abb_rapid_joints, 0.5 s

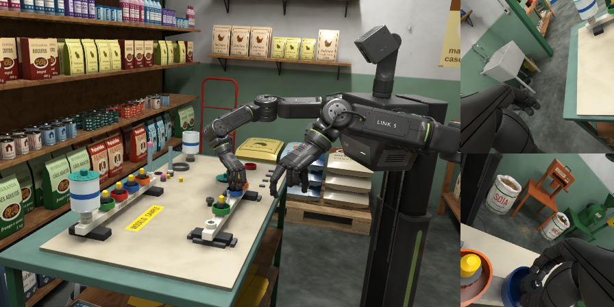R joints 88 20 -102 61 132 -78 -94, 540 -53 104, 0 -1 -100, -59 80 -1, 25, tips 12 20 105, 20 58 105, 6 56 105, -8 33 55, -18 33 50. L joints 125 77 -115 104 76 -68 41, 529 409 264, 0 0 -100, -98 -21 0, 69, tips 13 2 105, 20 -80 105, 5 -80 105, -8 -33 55, -18 -33 50. Torso joints 753. Base. Camera 874 1226 598, -23 -93 -28, -97 22 5
T_ROB_R: MoveAbsJ [88.2,19.8,-101.5,60.7,131.9,-78.3,-93.6], vmax, fine, tool0;
T_ROB_R: g_MoveTo 24.7;
T_ROB_R: Set_thumb [12.3,19.5,104.6];
T_ROB_R: Set_index [19.6,57.5,105.1];
T_ROB_R: Set_middle [5.7,56.0,105.0];
T_ROB_R: Set_ring [-8.0,33.5,55.5];
T_ROB_R: Set_little [-18.3,32.9,49.7];
T_ROB_L: MoveAbsJ [125.1,76.6,-114.6,103.9,76.3,-68.4,41.2], vmax, fine, tool0;
T_ROB_L: g_MoveTo 69.2;
T_ROB_L: Set_thumb [13.1,1.8,104.5];
T_ROB_L: Set_index [20.1,-80.1,105.2];
T_ROB_L: Set_middle [5.1,-79.8,105.3];
T_ROB_L: Set_ring [-8.0,-33.4,55.5];
T_ROB_L: Set_little [-17.7,-32.6,49.9];
Set_torso [753.4];
Set_base [0.0,0.0,0.0];

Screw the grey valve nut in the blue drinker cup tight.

T_ROB_R: MoveAbsJ [98.0,32.1,-114.5,88.3,120.2,-38.4,-37.8], vmax, fine, tool0;
T_ROB_R: g_MoveTo 20.3;
T_ROB_R: Set_thumb [12.9,22.1,104.0];
T_ROB_R: Set_index [19.6,51.2,105.1];
T_ROB_R: Set_middle [5.3,53.8,104.6];
T_ROB_R: Set_little [-18.2,32.9,49.2];
T_ROB_L: MoveAbsJ [124.7,76.6,-114.0,103.7,76.3,-68.5,41.1], vmax, fine, tool0;
T_ROB_L: g_MoveTo 69.0;
T_ROB_L: Set_thumb [13.1,1.1,104.5];
T_ROB_L: Set_index [20.0,-79.6,105.1];
T_ROB_L: Set_ring [-8.1,-34.1,54.8];
T_ROB_L: Set_little [-17.5,-32.6,50.0];
Set_torso [752.5];
Set_base [0.1,-0.1,0.0];
